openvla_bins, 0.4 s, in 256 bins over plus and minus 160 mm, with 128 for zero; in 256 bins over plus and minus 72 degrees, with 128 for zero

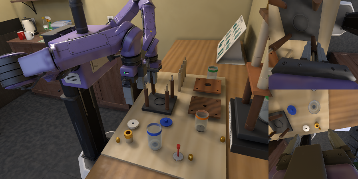R 5 13 667, 11 84 53, -39 53 -76, 94. L 103 -48 1003, 11 84 53, -86 -19 47, 19. Base. Camera 627, -10 -84 -53

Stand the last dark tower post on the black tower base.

128 128 128 128 128 128 255 129 133 131 128 128 128 0 128 128 128
